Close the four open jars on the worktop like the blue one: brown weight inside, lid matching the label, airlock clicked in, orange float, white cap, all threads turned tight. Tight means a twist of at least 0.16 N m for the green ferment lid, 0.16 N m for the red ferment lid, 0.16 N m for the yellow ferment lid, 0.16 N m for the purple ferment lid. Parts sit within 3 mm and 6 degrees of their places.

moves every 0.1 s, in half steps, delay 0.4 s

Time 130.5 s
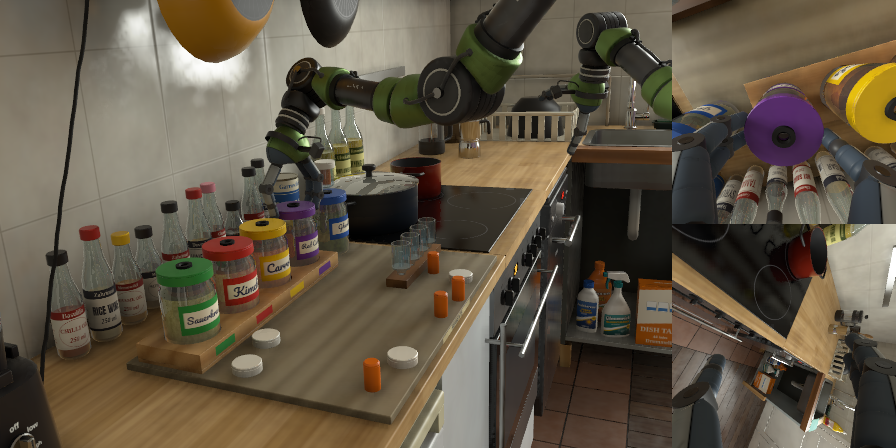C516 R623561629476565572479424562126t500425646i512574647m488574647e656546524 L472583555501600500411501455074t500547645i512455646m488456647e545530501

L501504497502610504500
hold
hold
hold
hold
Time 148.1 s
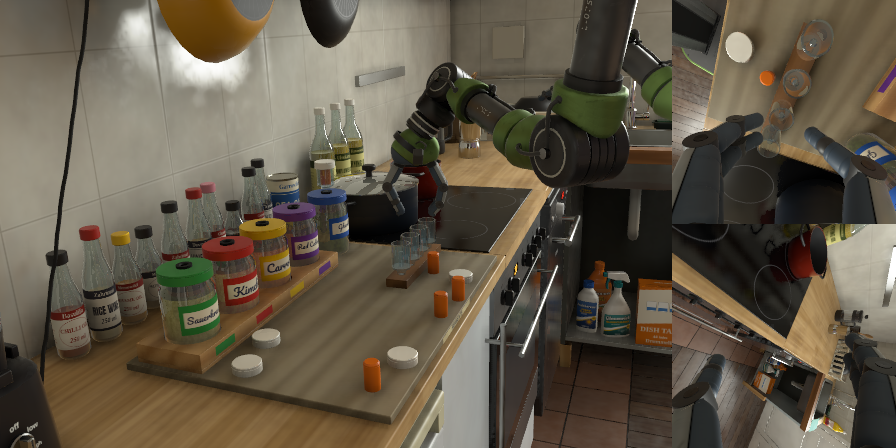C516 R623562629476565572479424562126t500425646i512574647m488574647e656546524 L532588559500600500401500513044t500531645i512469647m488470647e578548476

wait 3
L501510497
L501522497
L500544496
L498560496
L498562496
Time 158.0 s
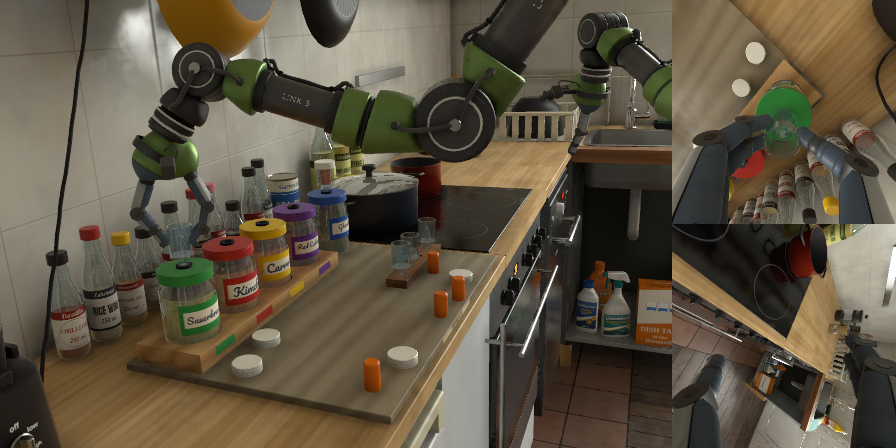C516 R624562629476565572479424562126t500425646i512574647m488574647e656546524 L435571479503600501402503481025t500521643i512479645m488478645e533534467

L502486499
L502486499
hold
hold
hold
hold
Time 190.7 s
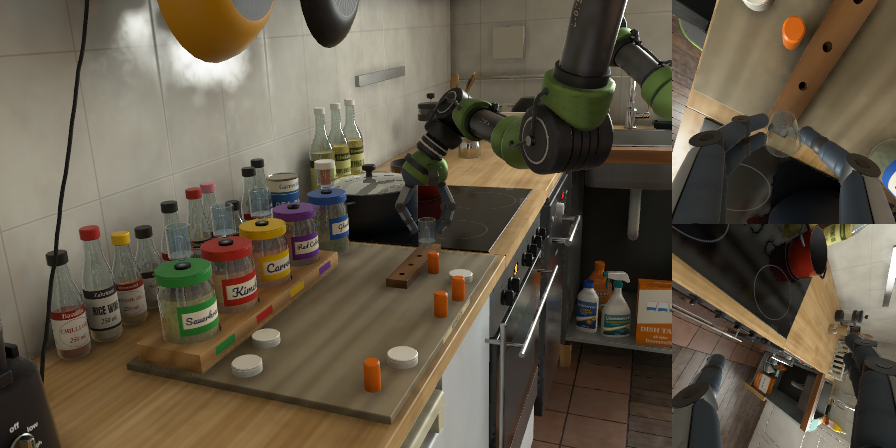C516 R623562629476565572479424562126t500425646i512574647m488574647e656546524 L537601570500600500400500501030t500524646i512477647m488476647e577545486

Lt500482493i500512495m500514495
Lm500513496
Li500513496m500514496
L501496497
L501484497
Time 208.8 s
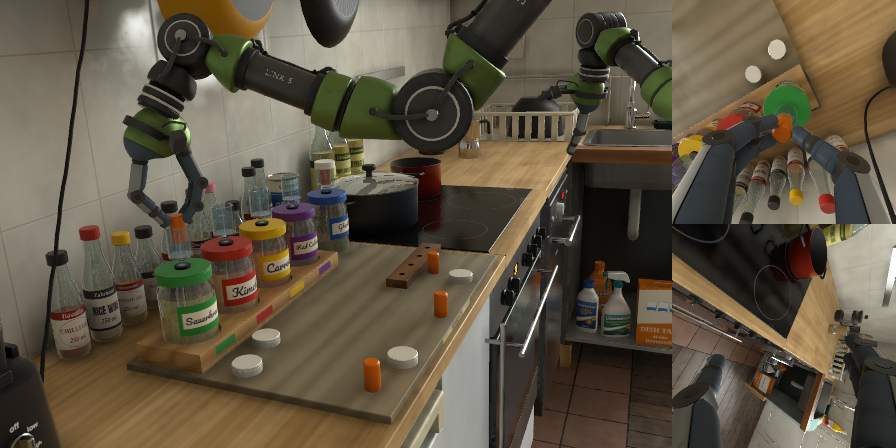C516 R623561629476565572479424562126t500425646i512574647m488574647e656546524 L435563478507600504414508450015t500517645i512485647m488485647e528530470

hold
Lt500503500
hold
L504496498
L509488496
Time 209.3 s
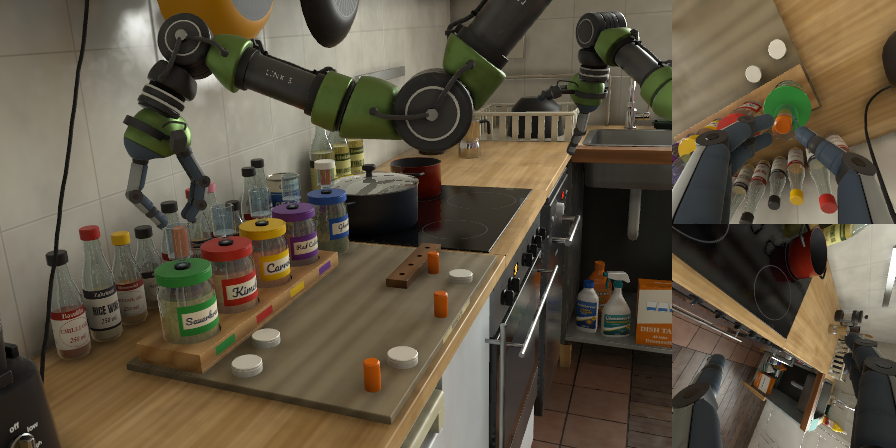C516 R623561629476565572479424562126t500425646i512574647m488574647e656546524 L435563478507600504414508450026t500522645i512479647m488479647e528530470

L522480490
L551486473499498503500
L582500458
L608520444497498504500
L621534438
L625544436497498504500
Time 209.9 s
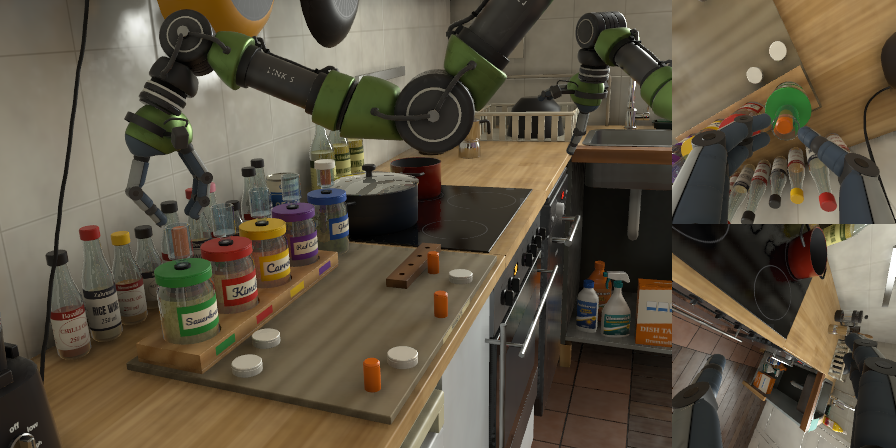C516 R623561629476565572479424562126t500425646i512574647m488574647e656546524 L437561477507600504414508450029t500524645i512477647m488477647e530531469

L623552437
L621556438499498503500
L619560439
L619562439499500503500
L619564439
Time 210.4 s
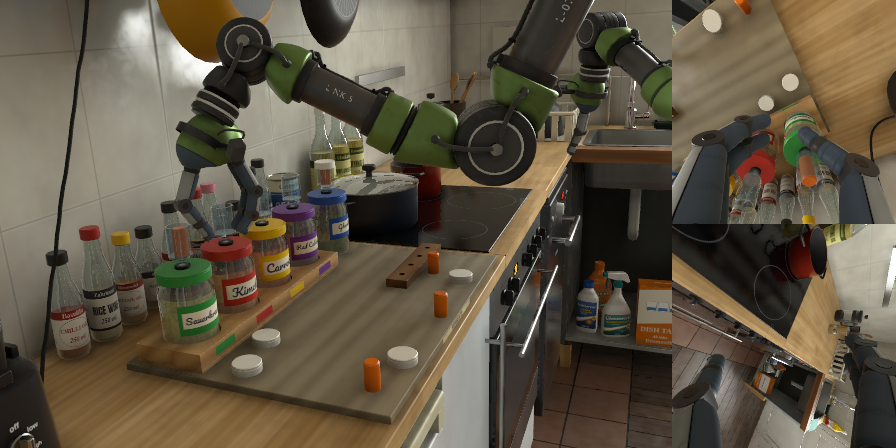C516 R623561629476565572479424562126t500425646i512574647m488574647e656546524 L459567466504600502415505448029t500524645i512477647m488477647e551543463

L619566439497498504500
L617568439
L615570443
L606570447499498503500
L586560457
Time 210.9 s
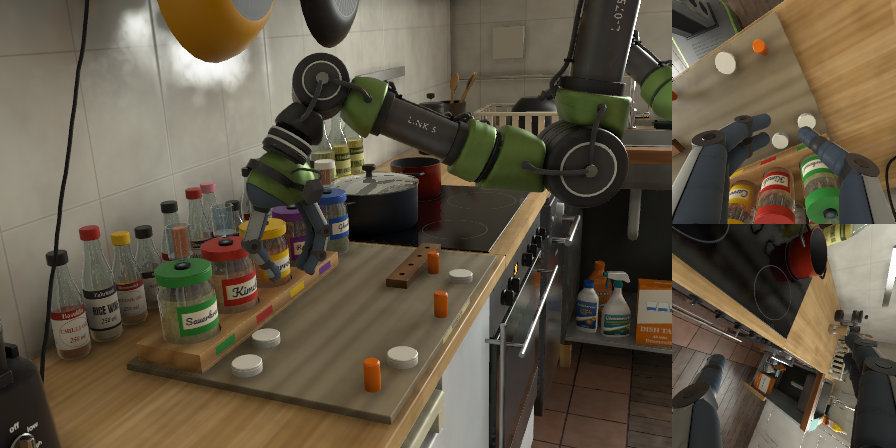C516 R623561629476565572479424562126t500425646i512574647m488574647e656546524 L484581453502600502415502448029t500524645i512477647m488477647e578549459

L562546468497500504500
L536528483
L518516491498500501500
hold
hold
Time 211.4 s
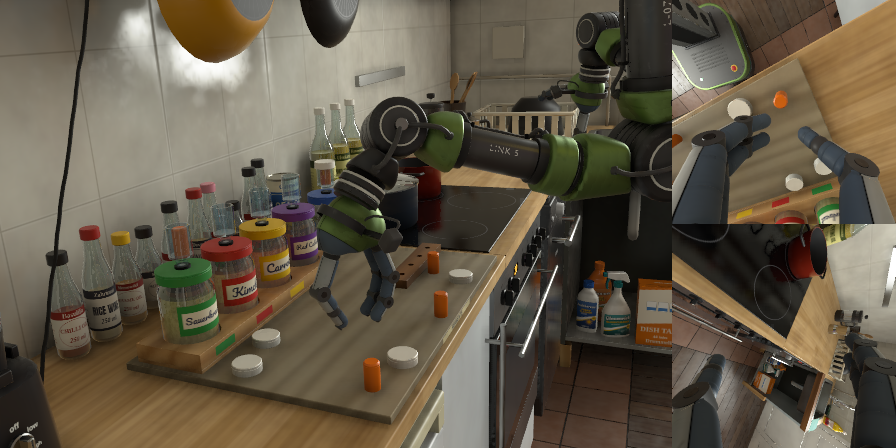C516 R623561629476565572479424562126t500425646i512574647m488574647e656546524 L501593444500600501415501447029t500524645i512477647m488477647e600548460

hold
hold
hold
hold
L500500500
hold
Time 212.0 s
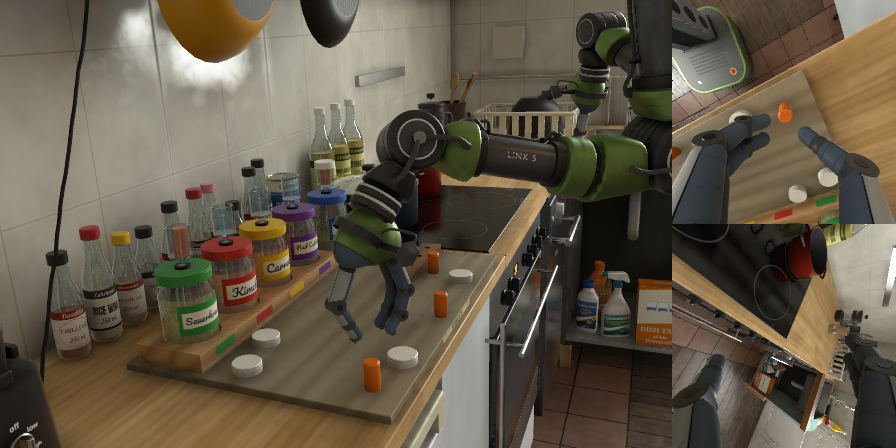C516 R623561629476565572479424562126t500425646i512574647m488574647e656546524 L502594443500600500415500447029t500524645i512477647m488477647e603548460

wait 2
L499510498
L496522497
L496544495
L496560495
L496562497
L499552498
L500532500
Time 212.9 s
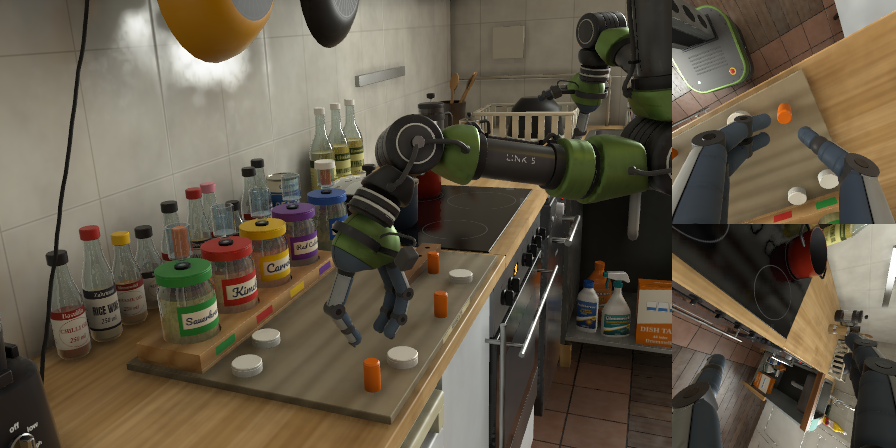C516 R623561629476565572479424562126t500425646i512574647m488574647e656546524 L501598443500600500415500447029t500524645i512477647m488477647e602548460

hold
hold
hold
hold
Lt500496500i500505500m500505500
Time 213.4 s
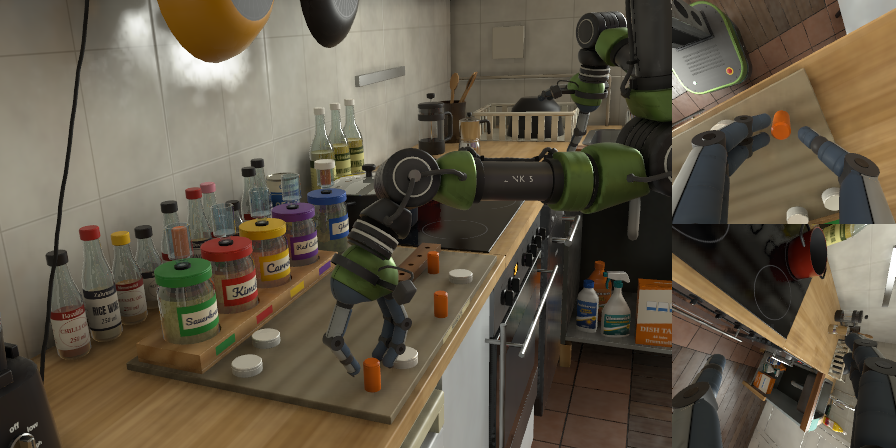C516 R623561629476565572479424562126t500425646i512574647m488574647e656546524 L501606443500600500415500447029t500524645i512477647m488477647e602548460

L502500499500498500500
Lt500496500i500505500m500505500
Lt500496500i500505500m500505500
Lt500496500i500505500m500505500
Lt500496500i500505500m500505500
Lt500501500i500502500m500505500
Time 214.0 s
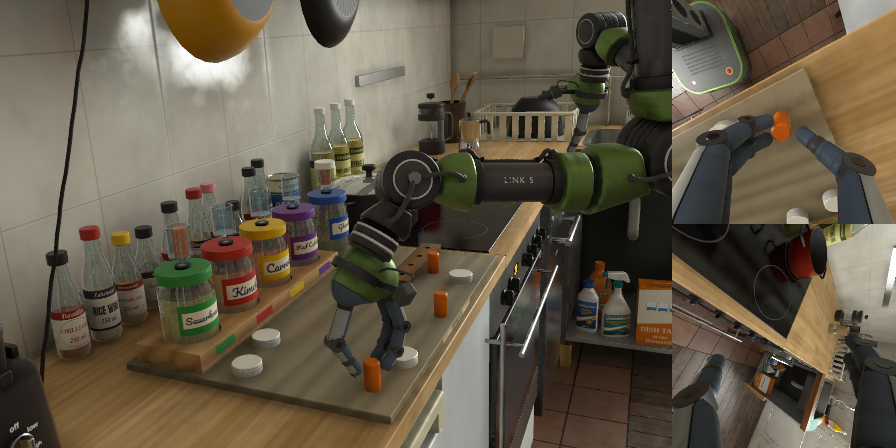C516 R623561629476565572479424562126t500425646i512574647m488574647e656546524 L501606443500600500416500446020t500520645i512482647m488482647e602548460

Lt500499500m500501500
Lt500495499i500503499m500502499
Lt500491497i500506498m500504498
Lt500494498i500505498m500504498
Lt500494498i500506498m500505498
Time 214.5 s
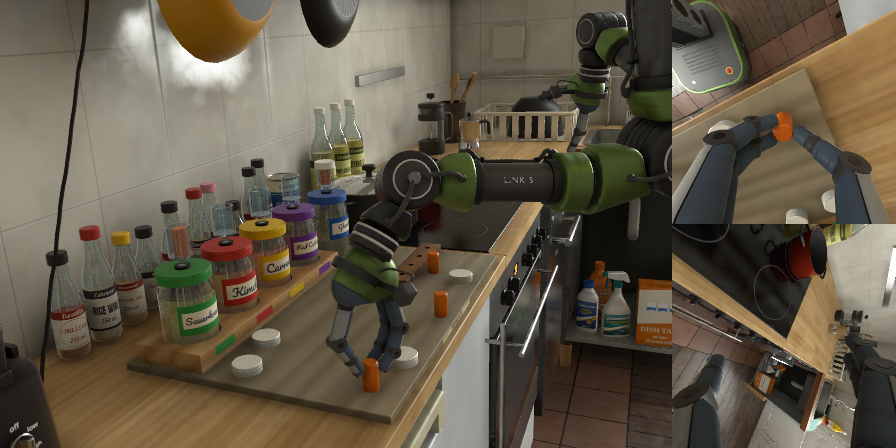C516 R623561629476565572479424562126t500425646i512574647m488574647e656546524 L501606443500600500416500446015t500519646i512485647m488487647e602548460

L499490503500502500500i500507498
L495476507500504500500
L482454522500508500500t500494498
L464432541500510500500
L448414563500512500500
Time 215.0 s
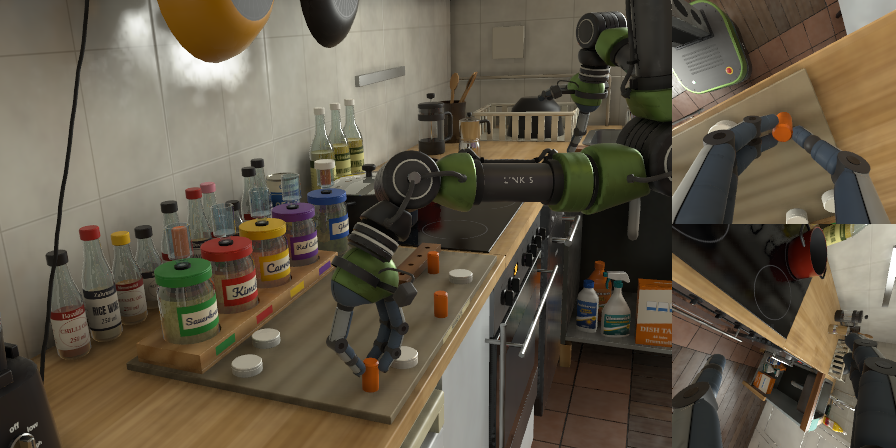C516 R623561629476565572479424562126t500425646i512574647m488574647e656546524 L501606443500600500416500446013t500516645i512486647m488487646e602548460

L434404576499514498500m500505498
L428402586499514498500i500507497
L423402590502514499500t500493497
L424402592502514499500m500505498
L422404593502514499500
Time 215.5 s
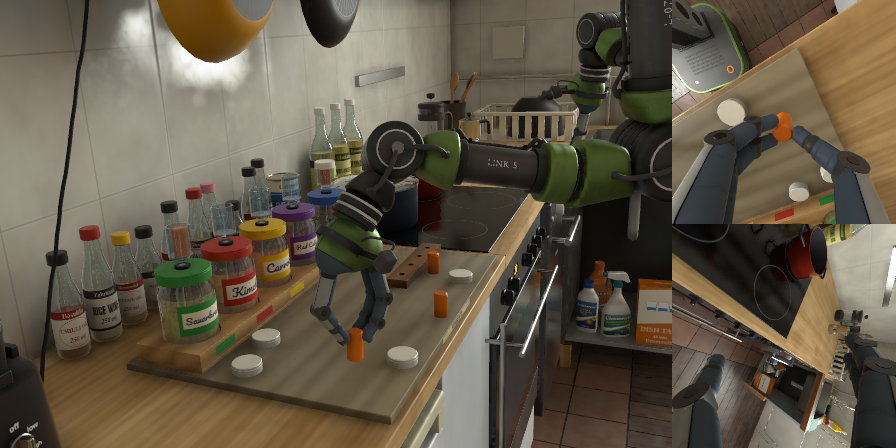C516 R623561629476565572479424562126t500425646i512574647m488574647e656546524 L494594451500600500412500452012t500516645i512486647m488487646e595549458

L422406593502514499500
L421408593502512499500
L420410596502512499500i500508497m500506498
L420412596500514500500t500492497
L419414599500514500500
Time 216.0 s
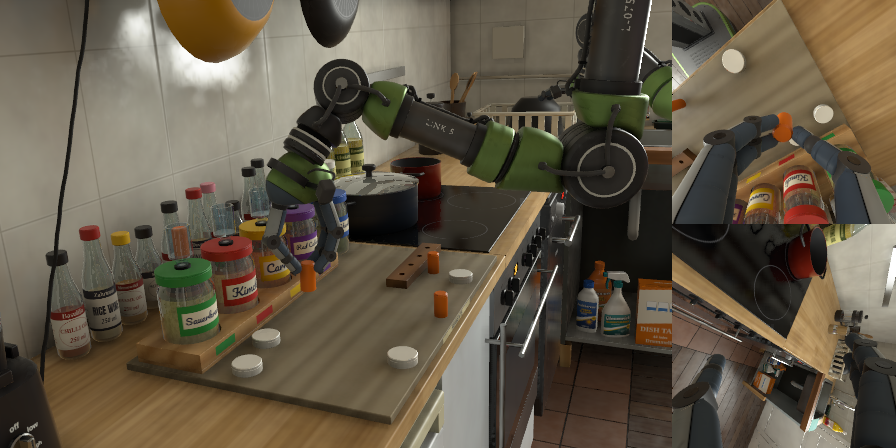C516 R623561629476565572479424562126t500425646i512574647m488574647e656546524 L479576468501600500408501460012t500516645i512486647m488487646e574549461

L417418600500514500500
L415426601502516499500
L413438601502518499500
L425462589502516499500
L444490569500514500500
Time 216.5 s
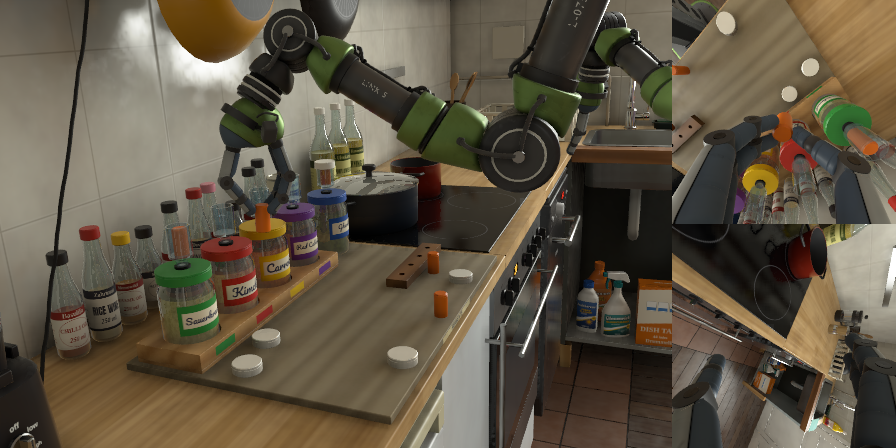C516 R623561629476565572479424562126t500425646i512574647m488574647e656546524 L462559487501600500405501468012t500516645i512486647m488487646e551543469

L469508542
L485510520501506502500
hold
hold
hold
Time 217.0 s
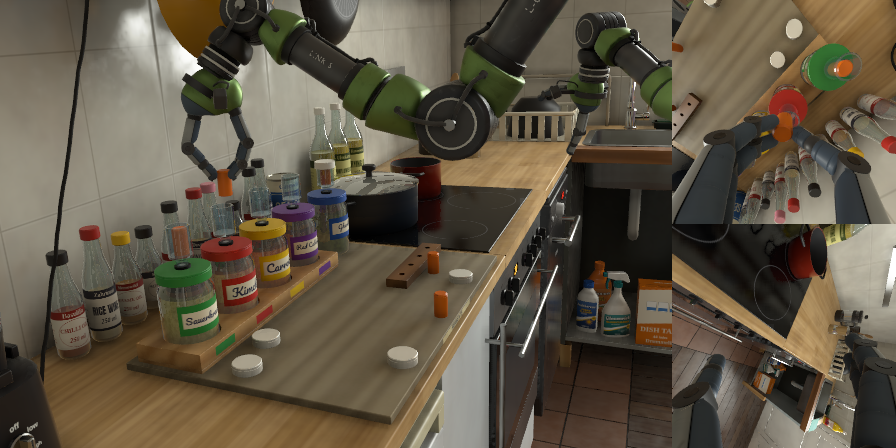C516 R623561629476565572479424562126t500425646i512574647m488574647e656546524 L448553504503600499402502478012t500516645i512486647m488487646e537534478

hold
hold
hold
hold
hold
hold
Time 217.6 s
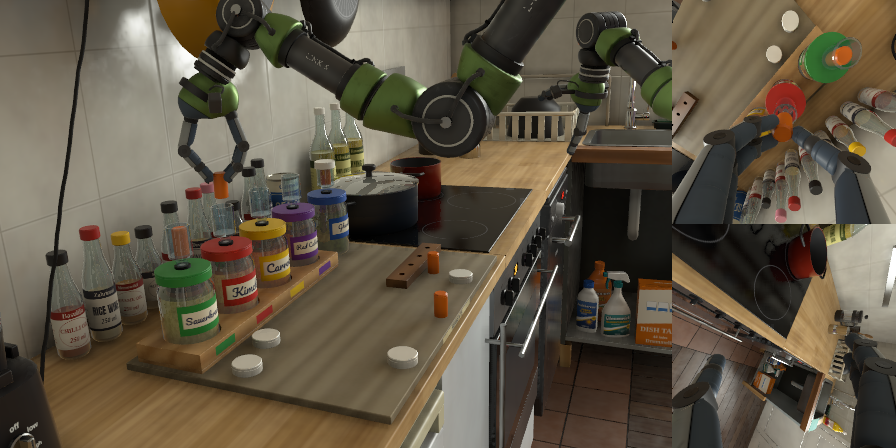C516 R623561629476565572479424562126t500425646i512574647m488574647e656546524 L448554504502600500402502479012t500516645i512486647m488487646e537534478

hold
L504498498
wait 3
L501506497501500497500
L499516498500500496500
L498532496499500494500
L498546496
L501546497
L502538499
L502522499
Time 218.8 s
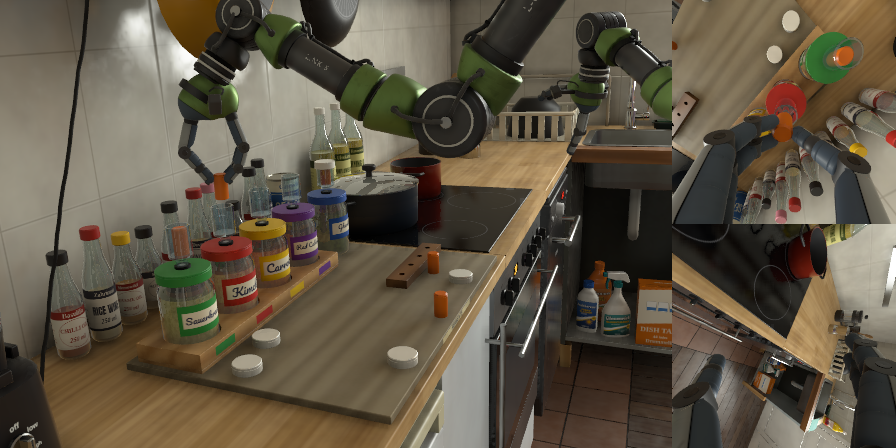C516 R623561629476565572479424562126t500425646i512574647m488574647e656546524 L448555504503600500402503479012t500516645i512486647m488487646e536534478

hold
L502504499
hold
hold
hold
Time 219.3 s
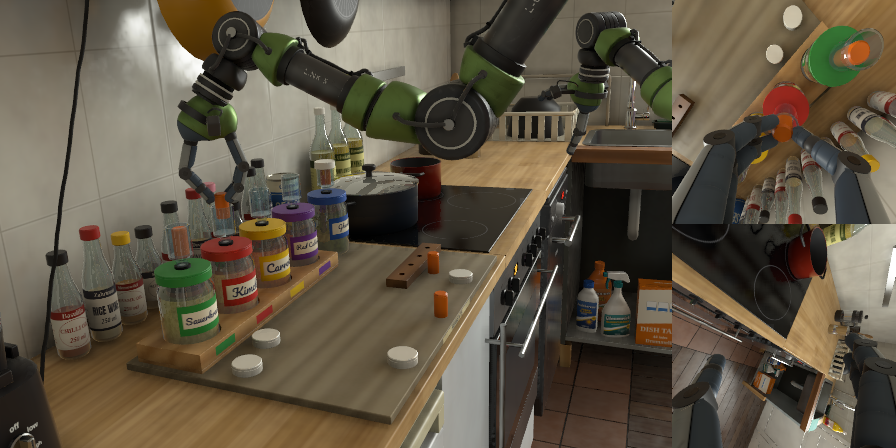C516 R623561629476565572479424562126t500425646i512574647m488574647e656546524 L447563504505600500402505479012t500516645i512486647m488487646e538535477

Lt500494499i500506498m500504499
Lt500498500i500502500m500501500
Lt500501500i500499500m500499500
Lt500502500i500498500m500498500
Lt500503499i500497499m500497499
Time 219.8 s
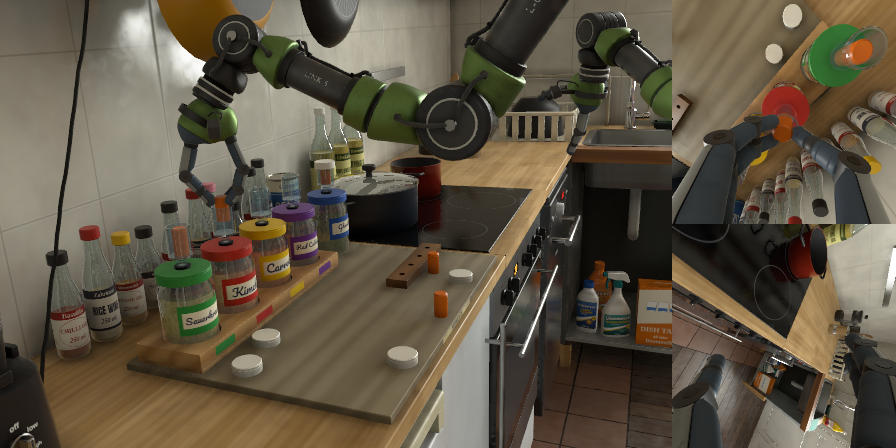C516 R623561629476565572479424562126t500425646i512574647m488574647e656546524 L447563504505600500402505479012t500516645i512486647m488487646e538535477

Lt500504500i500496500m500496500
Lt500506500i500493500m500492500
Lt500503500
Lt500502500
hold
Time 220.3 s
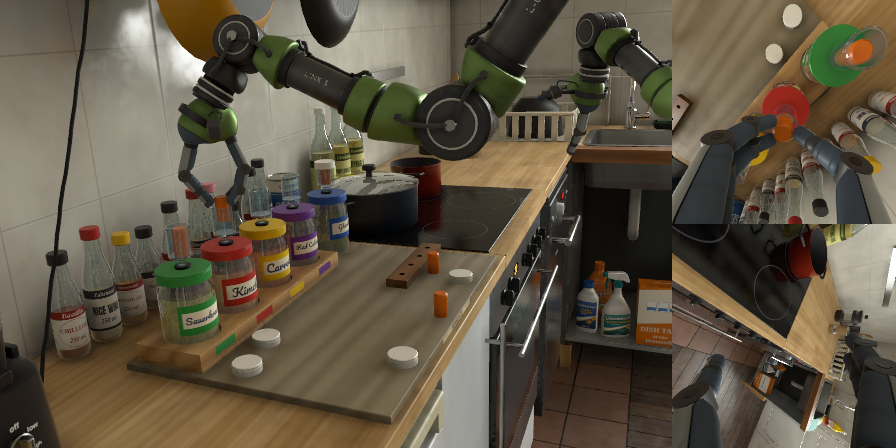C516 R623561629476565572479424562126t500425646i512574647m488574647e656546524 L447563504505600500402505479021t500521645i512482647m488483646e538535477

L504496498
L511486499
L523478498500502500500
L557478495501504502500
L593486491501506502500
L623500488501508502500
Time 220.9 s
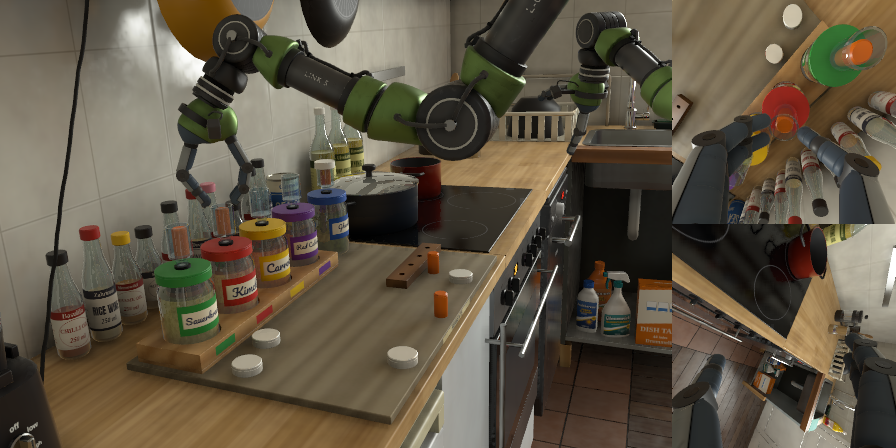C516 R623561629476565572479424562126t500425646i512574647m488574647e656546524 L448563504505600500402505479029t500524645i512477647m488477646e538535477

L640512486501508502500
L644524486501508502500
L645534484500506500500
L642540485500506500500
L642544485500506500500
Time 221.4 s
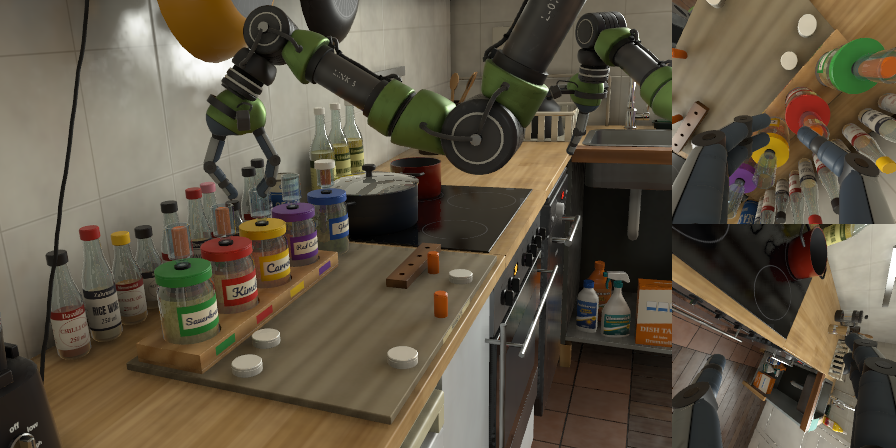C516 R623561629476565572479424562126t500425646i512574647m488574647e656546524 L464561502503600500402503483029t500524645i512477647m488477646e551542474

L640548486500506500500
L640550486500506500500
L637554485500506500500
L635558486501506502500
L634564484501508502500
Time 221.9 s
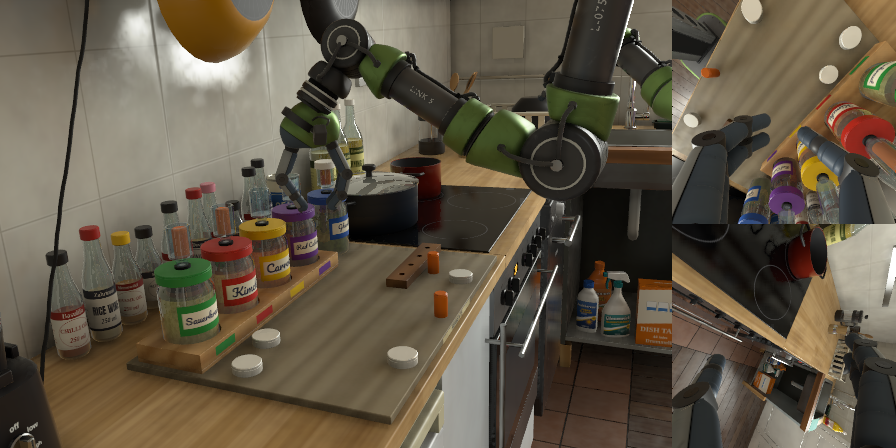C516 R623561629476565572479424562126t500425646i512574647m488574647e656546524 L491569500502600500401502487029t500524645i512477647m488477646e575549464

L630568484
L622574486501508502500
L609578488
L582572490501506502500
L554560492500504500500
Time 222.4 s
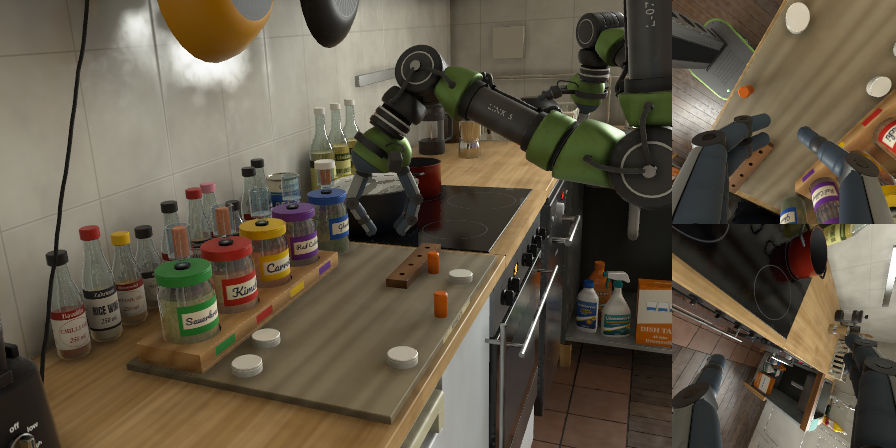C516 R623561629476565572479424562126t500425646i512574647m488574647e656546524 L517580498501600500400501492029t500524645i512477647m488477646e599548447

L527540496
hold
hold
hold
hold
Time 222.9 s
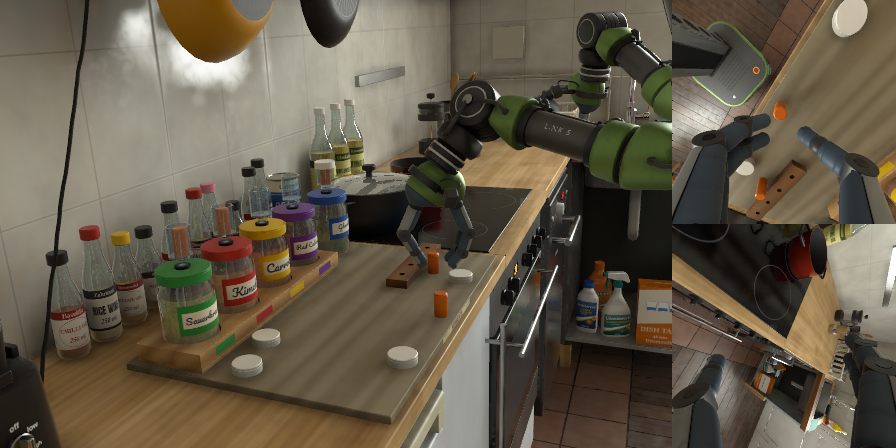C516 R624561629476565572479424562126t500425646i512574647m488574647e656546524 L532593496500600500400500495029t500524645i512477647m488477646e607543433

hold
hold
hold
L500500500
L498500501
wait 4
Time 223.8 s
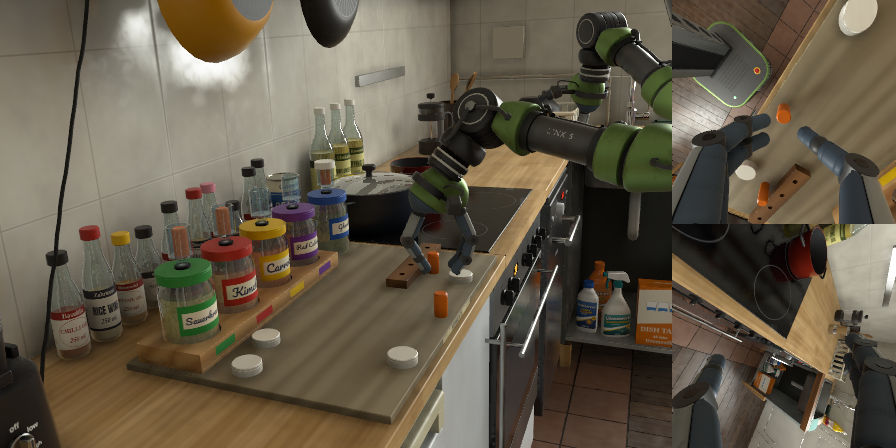C516 R623561629476565572479424562126t500425646i512574647m488574647e656546524 L533594496500600500400500495029t500524645i512477647m488477646e607543433

L502510499
L500524500
L500546500
L500562500
L500562500
L500550500
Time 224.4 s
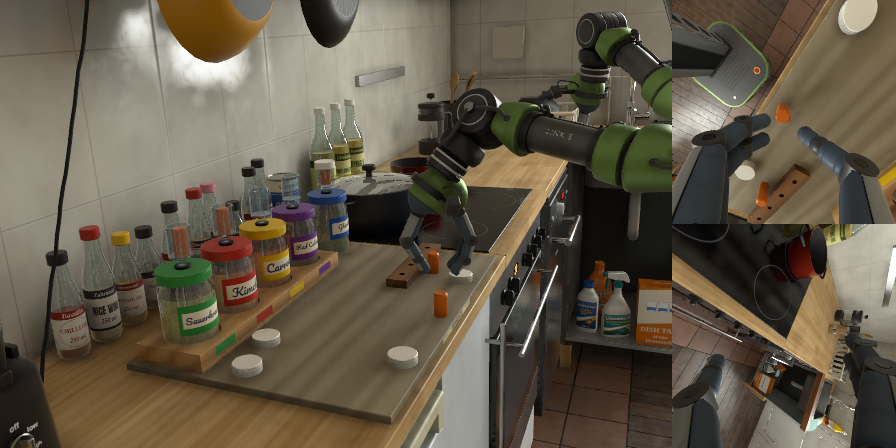C516 R623561629476565572479424562126t500425646i512574647m488574647e656546524 L532595496500600500400500495029t500524645i512477647m488477646e607543433

L500532500
hold
hold
hold
hold
